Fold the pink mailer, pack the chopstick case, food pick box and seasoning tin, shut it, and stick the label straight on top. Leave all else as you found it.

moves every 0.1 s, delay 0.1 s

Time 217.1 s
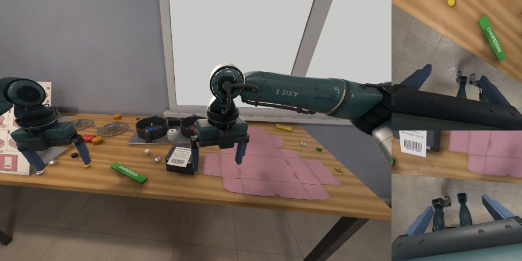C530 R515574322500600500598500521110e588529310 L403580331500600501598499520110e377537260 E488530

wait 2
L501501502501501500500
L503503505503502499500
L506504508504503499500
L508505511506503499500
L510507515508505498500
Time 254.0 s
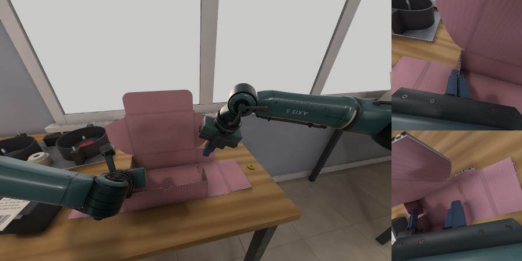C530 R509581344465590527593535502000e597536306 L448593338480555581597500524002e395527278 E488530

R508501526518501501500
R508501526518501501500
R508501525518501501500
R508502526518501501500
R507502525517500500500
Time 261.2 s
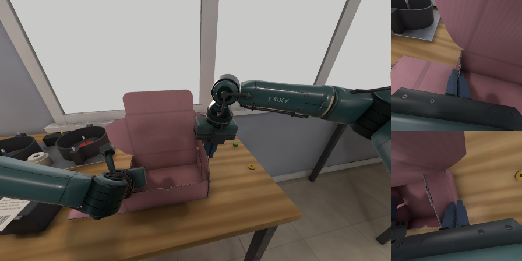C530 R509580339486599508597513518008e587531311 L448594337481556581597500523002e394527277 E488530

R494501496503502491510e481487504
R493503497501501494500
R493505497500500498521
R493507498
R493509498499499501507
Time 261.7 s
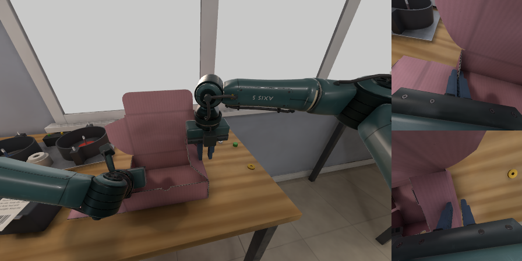C530 R507581338499599513599499516024e580527313 L448593337481555581597499523002e394527277 E488530

R495511499
R496513500 L498511501
R497514500501500500500
R497514500502500500500
R496514500503500501500
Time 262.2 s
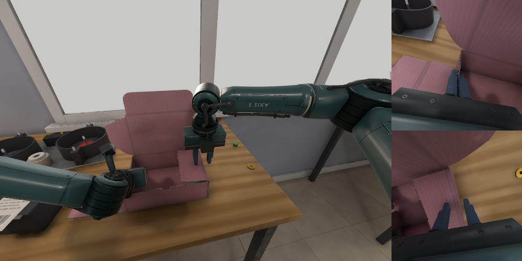C530 R505585337498599513599500517031e579529314 L448593338481555581597500523002e394527278 E488530

R496515501504500501500
R497517503508500501500
R498520506512500502500
R498520508515500502500
R498519508516500502500
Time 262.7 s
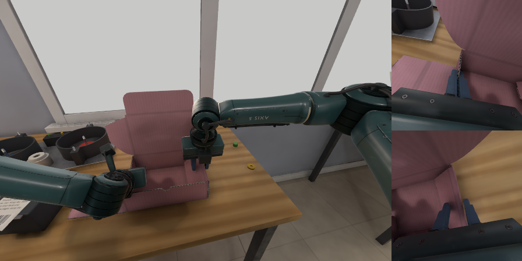C530 R503591338495596526599500517032e579531314 L448593338481555581597500523002e394527278 E488530

R498518508516500503500
R498517507515500503495
R500511505510500501500
R501505503504500500480
R504503503
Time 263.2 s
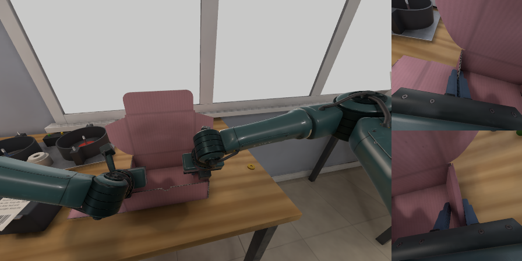C530 R502599341491586551599500517028e580534315 L448593338481555581597500523002e394527278 E488530

R506503503
R506503503
hold
R502505502500500497492
R500505502499500498494
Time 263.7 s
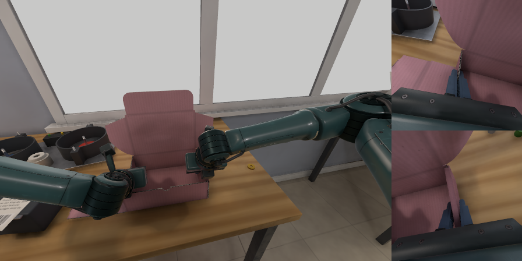C530 R504598341490585551599502517011e582535314 L448593338481555581597500523002e394527278 E488530

R500505502499500498495
R500505502499501499495
R499505501499501499495
hold
hold
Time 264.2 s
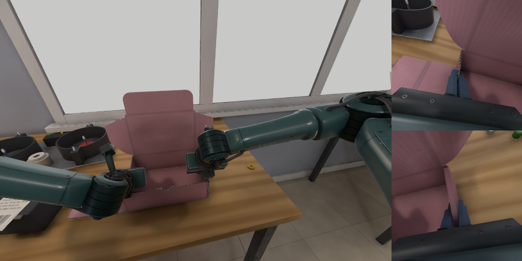C530 R505598341491585551599500517009e582534314 L448593338481555581597500523002e394527278 E488530

R499510501499500500507
R499514501
R499519501
R499524501
R499524501
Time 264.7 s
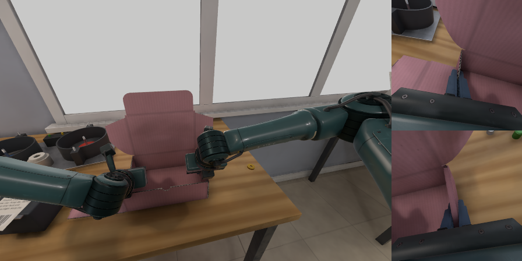C530 R504599342491585552598500517009e582535315 L448594338481555581597500523002e394527278 E488530

R499521501499501500507
R499513502500501500500
hold
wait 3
R513511504500500500490 L513511504
R528509507e525502489 L527511506
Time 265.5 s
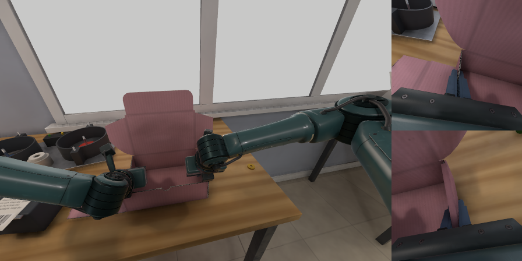C530 R504601341491586551599500517009e581536315 L448594338481555581597500523002e394527278 E488530

R539508509e535501483 L538511508
R540506509 L538511507
R538505508 L537511507
R536504508 L534511507499501500524
R524503506 L522509504
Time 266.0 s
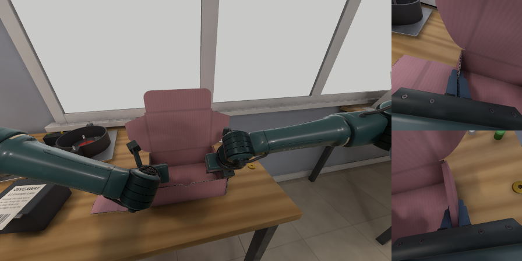C530 R521601344491586551598500517009e598536306 L464593341479555581597500525002e409528288 E488530

L509506501499501499500
R504503502 L501497498497502496500
L500488494494504494500
R502503501500501500500 L501481493492505492500
L501480493491504492500
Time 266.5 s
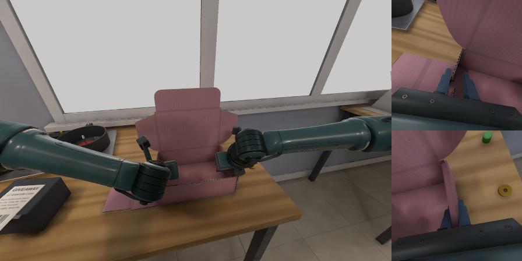C530 R526600344491586551598500517009e603537302 L470591339485562577598497522026e410527287 E488530

L501480493490504492500e481486484
L499481492490504491474
L487488491490505490500
R501503501 L474497491489505489500
L467500492489505488500
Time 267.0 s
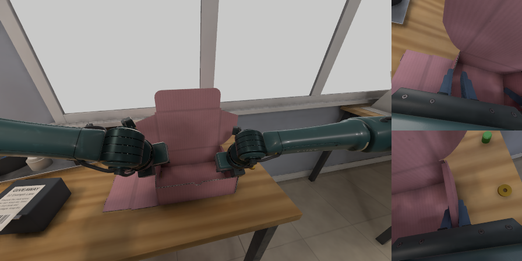C530 R526601344491586551599500517009e602537302 L468582335502576565598484515014e397522277 E488530

L467500492489505488500
L467501491489505488500
L467501491488505489500
L467501491488505489500
R501503501500500501500 L467501492488505489500
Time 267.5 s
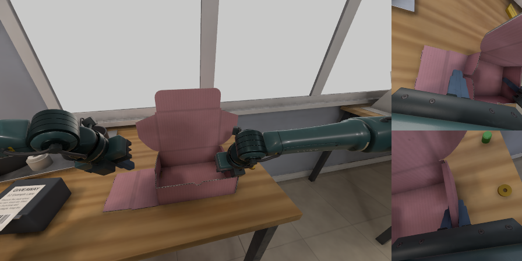C530 R526601344491586551599500517009e603537302 L450582330525585547593466512000e377530258 E488530

R502503501499500506500 L467501491488505489500
R502503501498500512500 L468500491489505489500
R502503501497501515500 L468501491489505488500e492509483
R502503501498501514500 L470503492489504489500
R502503501498501509500 L484514496493503494500
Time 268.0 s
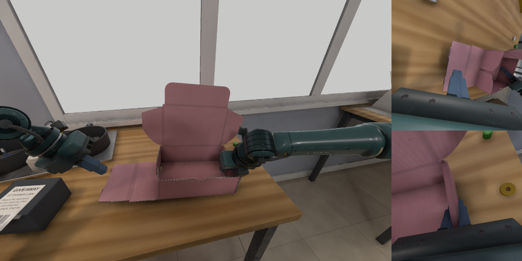C530 R527601345479585549597515517009e609540297 L432581326546585526585450512000e369537246 E488530

L500525499
R500503501500500501500 L511527502499500500500
L515521503
L521513504
R500503501500500499500 L524506504
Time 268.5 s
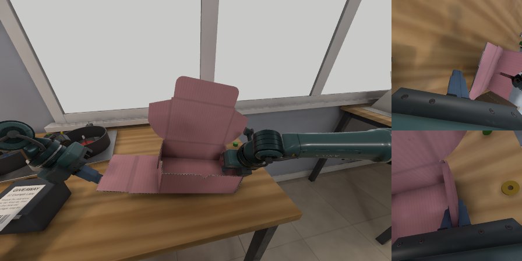C530 R527601345472583548596523516009e612541294 L432591325552583519583445514000e370541248 E488530

R500503500501500494500 L520497504500500502500
R499503500502500488500 L514489503500500504500
R499504500503500485500 L517488503500500504500
R499503500502500486500 L525489504499500503500e511486518
R500503501502500491500 L534483504499500506500e518478525
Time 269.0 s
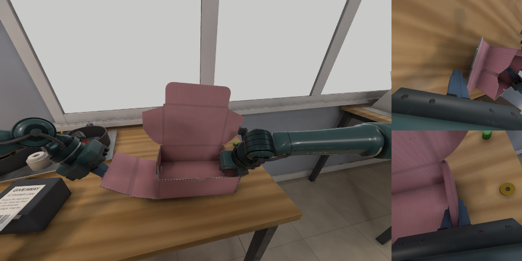C530 R527601345484585550598508517009e606539299 L442589327548586519585449514000e373539254 E488530

L538476503498500510500
L536478503498500514500
L531486505497500517500
L528493506497500519500
L525498505497500518500
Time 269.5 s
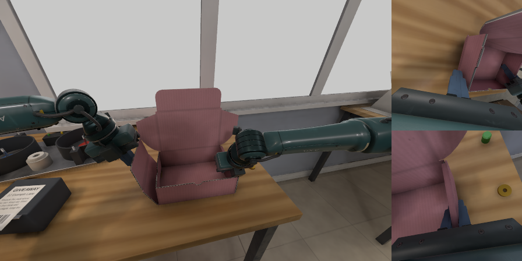C530 R527601345491586551599500517009e603537302 L460580328530594515593468515000e387525270 E488530

L516500503498500512500
hold
hold
hold
hold
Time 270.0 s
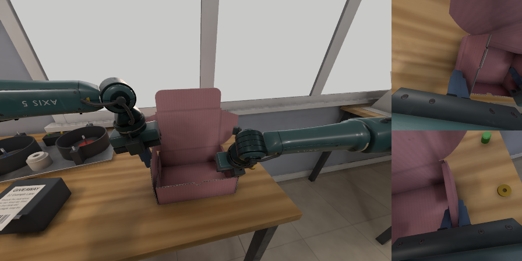C530 R527601345491586551599500517009e603537302 L467579329512598513598486516000e400519278 E488530

hold
L500501501
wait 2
L503501502500500504510
L505500503500500508509
L506499504499500510500e523488509
L506500504499499509510
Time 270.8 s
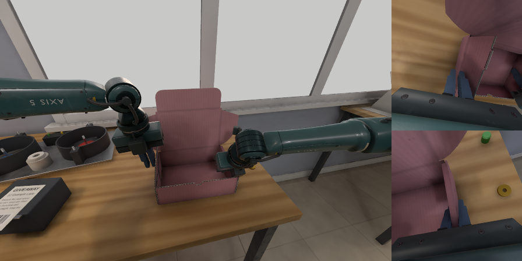C530 R527601345491586551599500516009e603537302 L468579330507599513598491516007e403518279 E488530

R500503500 L507502503500499506500
L508504502500500502519
L507507502
L507509502501500499507
L505511502
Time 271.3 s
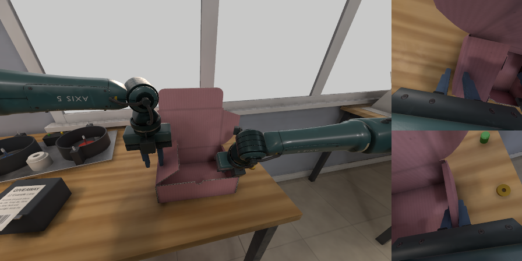C530 R527601345491586551599501516009e603538302 L470580331497599511599501516027e410515283 E488530

L503512501
L503513501501500500500
L503514501503500500500
L504514501504500500500
L503515501504500501500
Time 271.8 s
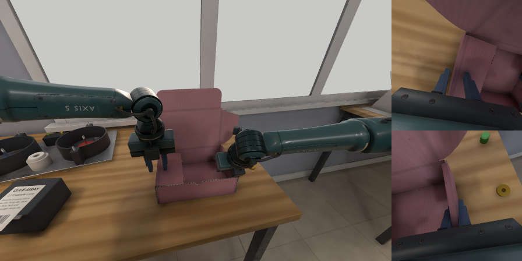C530 R527601345492586551599500516009e603537302 L472586331498599514599500517032e411517284 E488530

L502517503508500502500
L500520505513500503500
L500519507516500503500
L499518507516500503500e507495501
L499517507516500503500
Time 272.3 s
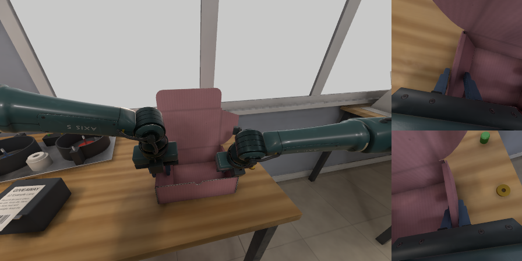C530 R527601345492586551599500516009e603537302 L473593333495594532599500517032e412517284 E488530

L499515506515500503495
L499510504509500502500
L498504501503500501478
L495503500
L494503500500500501490
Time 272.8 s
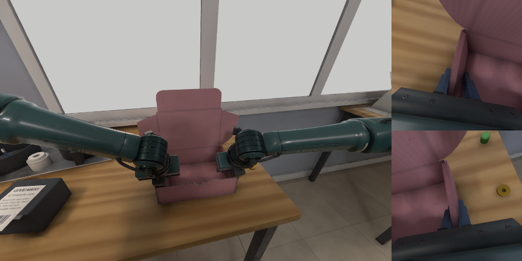C530 R527601345492586551599500516009e603538302 L473598336492586551599499516027e414516285 E488530

R499503500 L494503500500500502490
L496504500499499502490
L496504500499499502490
L497504500499499503490
L497504500498499503491
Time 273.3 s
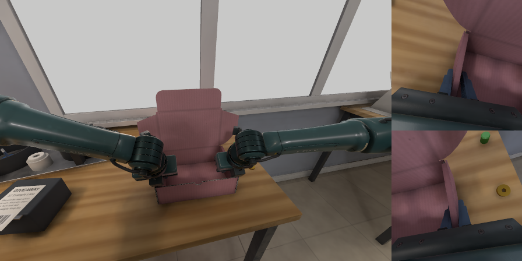C530 R527601345492586551599500516009e603538302 L471598335494585552599497516018e412516284 E488530

L498504500498500503492
L499504500499500502493
L499504500499500502493
L500504501499499501494
L501504501499499501495
